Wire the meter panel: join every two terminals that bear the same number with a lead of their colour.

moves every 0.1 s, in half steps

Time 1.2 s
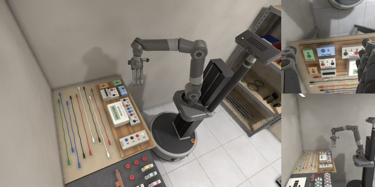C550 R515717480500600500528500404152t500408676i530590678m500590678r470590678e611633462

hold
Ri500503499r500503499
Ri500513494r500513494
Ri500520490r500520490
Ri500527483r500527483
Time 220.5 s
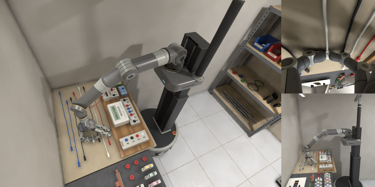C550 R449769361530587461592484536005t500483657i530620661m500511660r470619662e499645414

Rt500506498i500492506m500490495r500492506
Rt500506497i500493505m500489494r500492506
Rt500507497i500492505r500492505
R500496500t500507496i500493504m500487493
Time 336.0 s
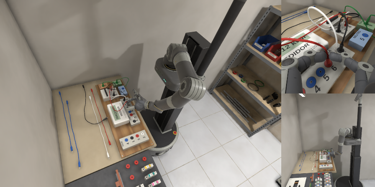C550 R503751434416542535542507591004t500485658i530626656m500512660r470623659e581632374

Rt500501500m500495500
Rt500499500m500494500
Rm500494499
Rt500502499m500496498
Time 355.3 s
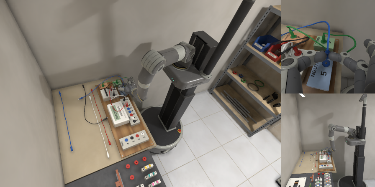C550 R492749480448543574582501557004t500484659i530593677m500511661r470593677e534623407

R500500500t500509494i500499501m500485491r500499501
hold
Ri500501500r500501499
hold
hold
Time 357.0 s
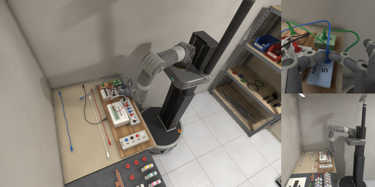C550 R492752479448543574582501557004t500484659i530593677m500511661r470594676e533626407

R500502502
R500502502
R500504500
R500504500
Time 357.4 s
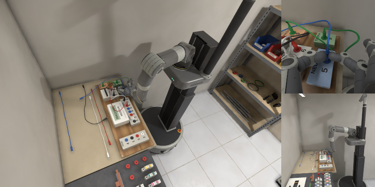C550 R492753479448543574582501557004t500484659i530593677m500511661r470594676e533626406

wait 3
R500502500
hold
R500504500t500510494i500501499m500484490r500501500
Rt500512493m500481488
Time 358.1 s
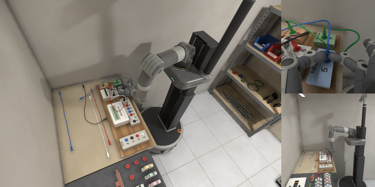C550 R492753479448543574582501557004t500484659i530594677m500511661r470595676e533627406

R500504500t500513492m500479486
Rt500515490m500476483
R500506500t500517489m500474481
Rt500518488m500472479
R500506500
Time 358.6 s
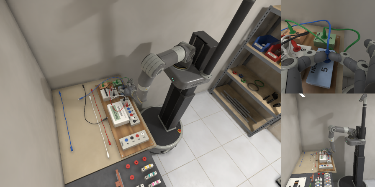C550 R492753479448543574582501557004t500484659i530594676m500511661r470595676e533627406

hold
R498506500
R498506500
R500506500
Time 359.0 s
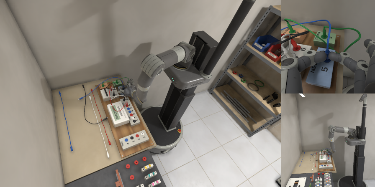C550 R492754479448543574582501557004t500484659i530594676m500511661r470595676e533628406

hold
hold
R500502500t500510494m500484491
R498500500t500500499m500499500
R497494504t500498500m500501500
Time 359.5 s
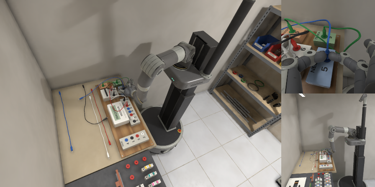C550 R492754479448543574582501557004t500484659i530594676m500511661r470595676e533628406

R495488507502500500500t500497500m500503500
R495486509t500496500m500505500
R495486507502498498500t500493500i500509496m500508500r500509496
Rt500496499i500519490m500506499r500517491
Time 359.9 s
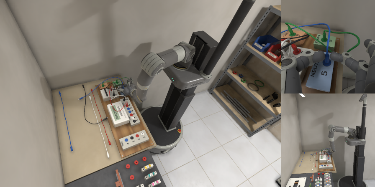C550 R491751481448542574582500558013t500480659i530596675m500516661r470597675e533626407

Rt500499499i500520488r500517490
Ri500516489r500516489
Ri500512490r500514490
Rt500505500i500510492m500495499r500511491
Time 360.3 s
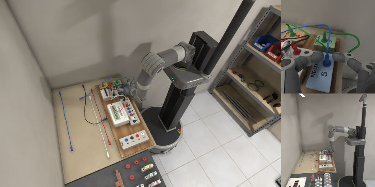C550 R491751481448542574582500558018t500479658i530618662m500519660r470618662e533626407

hold
Rt500505500m500495500
Rt500504500m500495500
Rt500503500m500495500
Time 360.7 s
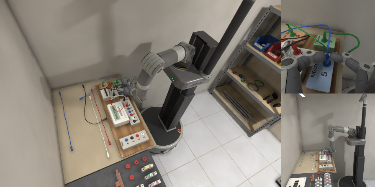C550 R491751481448542574582500558006t500484658i530625657m500513660r470624657e533626407

Rt500503500m500495500
Rt500499500m500499500
Rt500502498i500497503m500495497r500498502
Rt500505496i500493506m500491494r500494505
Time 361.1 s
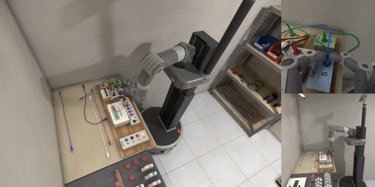C550 R491751481448542574582500558004t500484658i530625657m500511661r470624657e533626407

Rt500507496i500493506m500489493r500493506
Rt500507496i500492506r500492506
Rt500508496i500492506m500487493r500492506
Ri500492506r500492506
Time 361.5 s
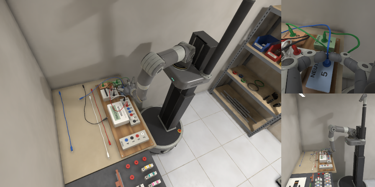C550 R491751481448542574582500558003t500484658i530616664m500511660r470616664e533626407

Ri500492505r500492505
Ri500492505r500492505
R500506502i500492505r500492505
R500512502i500492505r500492505
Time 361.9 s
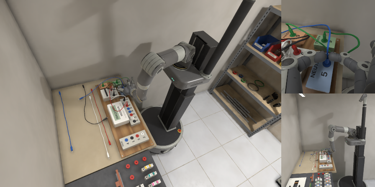C550 R491751481448542574582500558003t500484658i530606671m500511660r470606670e533626407

R500516500t500509496m500487493r500491504
R502520498
R503524496t500508496r500495502
R502524498e492520501
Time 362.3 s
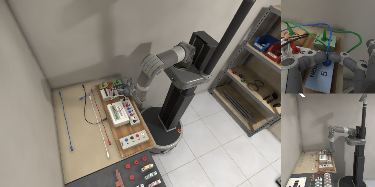C550 R491753481448542574582500558001t500486658i530599675m500510660r470596675e533629406

R502522498
hold
hold
R500506500i500500499m500488493
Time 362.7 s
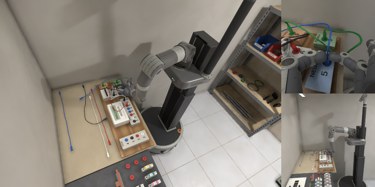C550 R491753481447542574582501558001t500486657i530599675m500510660r470595676e532629407

R500494502t500504498i500507496m500494496r500508496
R500494502t500496500i500518488m500504499r500517491
R500492500t500490500i500522485m500512500r500523487
R505476495t500489501i500518486m500513501r500517489
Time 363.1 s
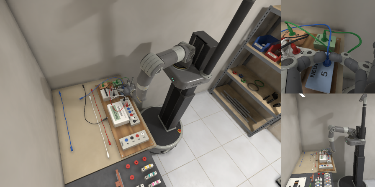C550 R491752481448542574582500558009t500482658i530615665m500514659r470611668e532627407

R508460489t500492500i500510492r500514489
R502442484505496495500t500497500m500504500
R497432483512488486500e515428519
R490434484523476471500e508430530
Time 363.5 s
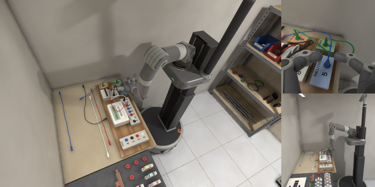C550 R492740478447542573579493561025t500475658i530625657m500523660r470624657e536614409

R484442487533466457500
R476452486538460449500
R470458485540458450500
R466462485542456450500
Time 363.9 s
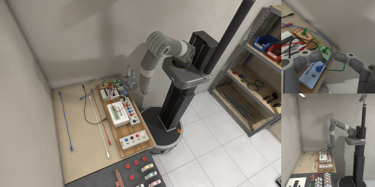C550 R486728474441543569548450572025t500475658i530625657m500523660r470625657e537601417

R462468486540456450500
R458474485540456450500e493462545
R455476487540454452500e491468547
R454480487540454454500
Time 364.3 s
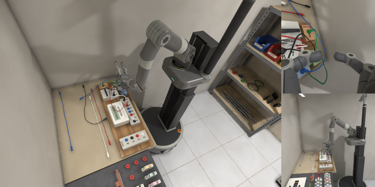C550 R478723471437546562504421562025t500475658i530625657m500523660r470625657e536592426

R452484484540454454500
R448488484538452453500
R446490483535450455500
R446494485535448457500
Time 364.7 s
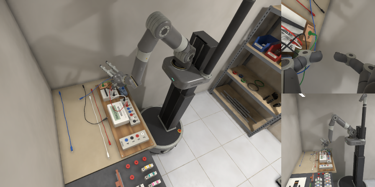C550 R465719467433553552451416523025t500475658i530625657m500523660r470625657e535587435

R444496485535446459500
R444500485532444461500
R444504485530444462500
R442506485528442464500
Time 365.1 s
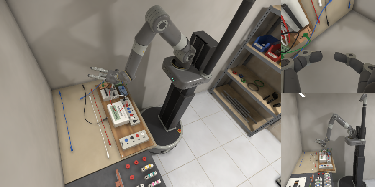C550 R453720463432562538428435476025t500475658i530625657m500523660r470625657e533584442

R440508484526440466500e485494542
R442510485523438467500
R441514487521436471500
R439518486518434475500
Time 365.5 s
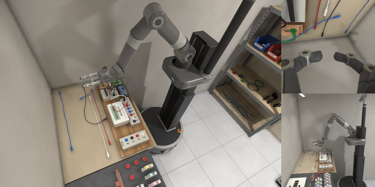C550 R439722459435573520437462433025t500475658i530625657m500523660r470625657e529584450

R440522484516434476500
R441526487514434478500
R441530487509432479500
R445534489506434485500
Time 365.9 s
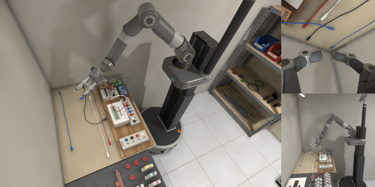C550 R428728456443582501469479407025t500475658i530625657m500523660r470625657e520589463

R447536492504436488500
R447542490502436490500
R447550488501436494500e452594614
R451560490498438498500e457610596
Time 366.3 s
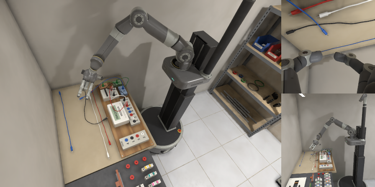C550 R416736453456587480516485402025t500475658i530625657m500523660r470625657e510605486

R455570491496444499500e461626579
R465576492496464501500e469616546
R477576494e479590517
R489564492e486564502
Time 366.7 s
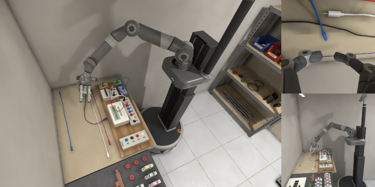C550 R407754451466587465548484414025t500475658i530625657m500523660r470625657e503629496

R497548495e492544501
R500526500e495524503
R502510500500500500500
hold
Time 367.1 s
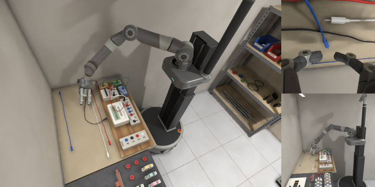C550 R407761451466587465548484414025t500475658i530625657m500523660r470625657e501635496

hold
hold
hold
R500514502
